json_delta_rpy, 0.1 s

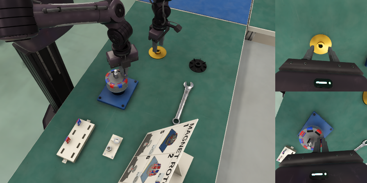R 411 81 116, 0 0 -100, 50 87 0, 4. L 398 352 45, 0 0 -100, 4 -100 0, 48. Base. Camera 812 -339 812, -35 45 -82, 80 61 -1

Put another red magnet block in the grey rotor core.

{"right": {"position": {"x": 0.0, "y": 0.0, "z": -0.7}, "grip": 0.00}}
